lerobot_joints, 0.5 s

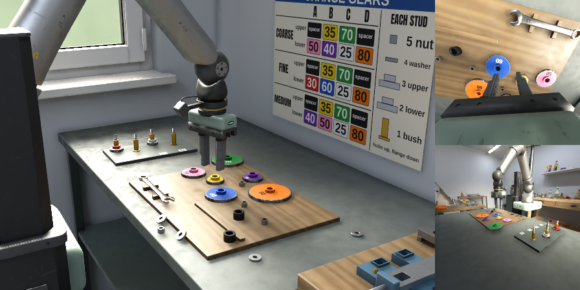R joints 78 29 -2 110 2 41 -9, 126 -472 86, 0 1 -100, 95 30 0, 38. Torso joints 512. Base. Camera -875 54 506, 84 -45 -32, -48 -88 -1
{"j1.pos": 77.9, "j2.pos": 28.9, "j3.pos": -2.2, "j4.pos": 110.3, "j5.pos": 1.7, "j6.pos": 41.2, "j7.pos": -8.8, "grip.pos": 34, "t1.pos": 512.0, "forward.pos": 0.0, "left.pos": 0.0, "turn_left.pos": 0.0}

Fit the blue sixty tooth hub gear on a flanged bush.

{"j1.pos": 80.7, "j2.pos": 32.1, "j3.pos": -2.7, "j4.pos": 110.3, "j5.pos": 2.1, "j6.pos": 37.8, "j7.pos": -12.4, "grip.pos": 34, "t1.pos": 512.2, "forward.pos": 0.0, "left.pos": 0.0, "turn_left.pos": 0.0}
